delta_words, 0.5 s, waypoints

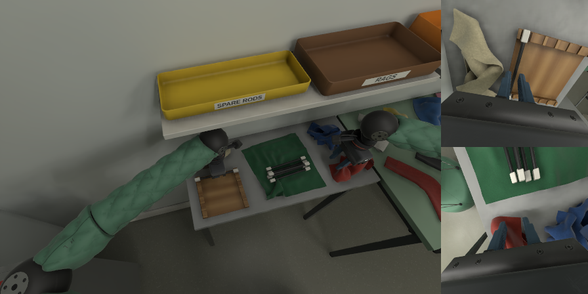R 412 691 356, -14 99 -3, -25 0 97, 35. L -35 702 324, -1 100 0, 24 0 -97, 16. Base. Camera 748, -2 85 52, 100 3 0

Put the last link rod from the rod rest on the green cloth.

R right 0 L left 3 down 18 near 1 tipaway 0 B500500500
